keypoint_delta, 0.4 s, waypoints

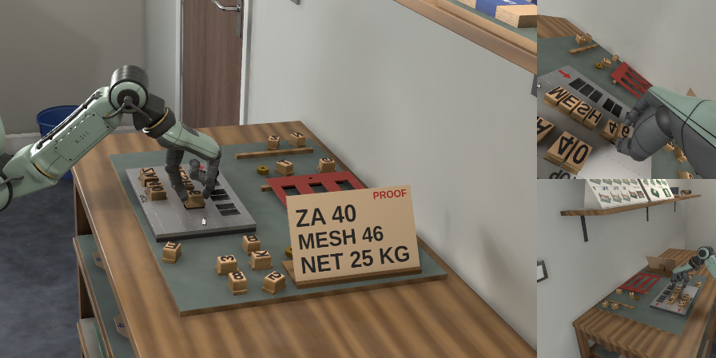R -108 755 1605, 3 100 1, 96 -3 29, 13, tips 20 34 148, 21 77 150, 8 54 76, -13 51 68. Base. Camera 819, 2 41 91, 100 -5 0

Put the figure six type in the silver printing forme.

R500509500513499503488500496t501514496i502486496m500500501r500500500 B500500500
